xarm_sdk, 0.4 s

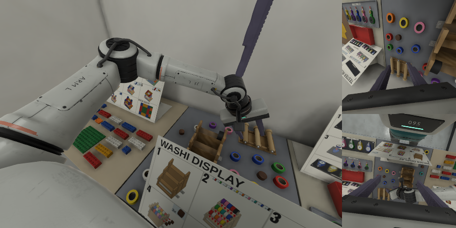R 371 -28 454, 0 0 -100, 0 100 0, 128. L 570 -77 162, 36 -48 -80, -19 80 -57, 58. Base. Camera 143 43 514, 67 39 -63, 51 -86 0
right.set_servo_cartesian([371.4, -28.4, 454.0, -180.0, 0.0, 180.0])
right.set_gripper_position(850)
left.set_servo_cartesian([570.1, -77.4, 161.8, -144.8, 11.6, -158.4])
left.set_gripper_position(387)
base.move(0.0, 0.0, 0.0)

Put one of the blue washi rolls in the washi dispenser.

right.set_servo_cartesian([371.6, -28.4, 454.0, -180.0, 0.0, 180.0])
left.set_servo_cartesian([581.7, -129.6, 106.1, -160.2, 36.2, -185.4])
base.move(0.1, 0.1, 0.0)
